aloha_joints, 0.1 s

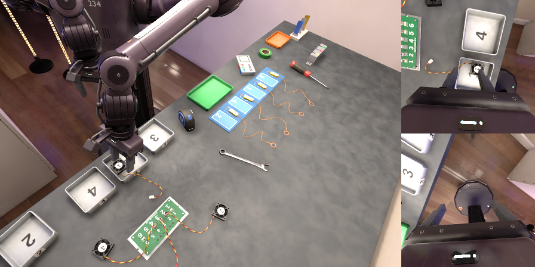R joints 136 3 -108 119 -53 33 -150, 302 51 97, 0 0 -100, 0 -100 0, 110. L joints -49 144 46 106 -53 19 126, 524 174 67, 18 -11 -98, -52 -85 0, 48. Torso joints 610. Camera 822 373 656, -59 2 -81, -7 99 8
[-0.864, 2.506, 0.795, 1.855, -0.926, 0.325, 2.197, 0.43, 2.380, 0.050, -1.883, 2.082, -0.922, 0.573, -2.616, 1.00, 0.610]

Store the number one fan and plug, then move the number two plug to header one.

[-0.881, 2.506, 0.749, 1.722, -0.931, 0.370, 2.139, 0.22, 2.380, 0.050, -1.884, 2.082, -0.922, 0.573, -2.617, 1.00, 0.610]
